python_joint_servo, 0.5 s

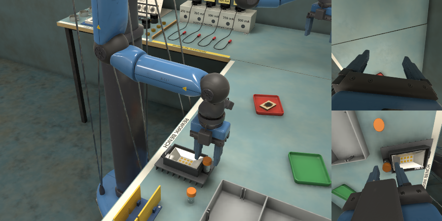R joints -1 -13 104 0 -91 85, 354 -211 78, 0 0 -100, -100 -10 0, 45. L joints 42 23 83 1 -103 -148, 457 548 204, 4 2 -100, 96 -28 4, 94. Torso joints 831. Base. Camera 634 -848 712, -45 69 -57, 83 55 0
right.servo_j([-0.016, -0.224, 1.812, 0.001, -1.587, 1.492])
right.gripper.move(0.045)
left.servo_j([0.728, 0.401, 1.448, 0.012, -1.800, -2.579])
left.gripper.move(0.094)
torso.move(0.831)
base.move(0.000, 0.000, 0.000)

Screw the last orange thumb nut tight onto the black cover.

right.servo_j([0.056, -0.218, 1.845, 0.000, -1.628, 0.800])
left.servo_j([0.729, 0.401, 1.448, 0.012, -1.799, -2.580])
